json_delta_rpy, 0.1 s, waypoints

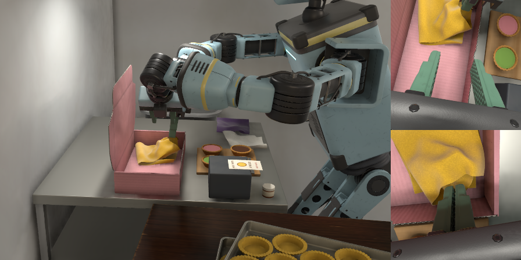R 536 130 77, 14 1 -99, 9 -100 0, 2. L 552 294 182, -1 -64 -77, -100 2 0, 40. Base. Camera 460 1450 580, 0 -94 -35, -100 -1 3

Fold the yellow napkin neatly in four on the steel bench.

{"right": {"position": {"x": 0.5, "y": -8.4, "z": 49.4}, "rotation": {"roll": 0.4, "pitch": -2.0, "yaw": 4.8}, "grip": 0.04}, "left": {"position": {"x": -0.2, "y": -1.0, "z": -0.3}}, "base": {"forward": -0.4, "left": -0.2, "turn_left": 0.0}}
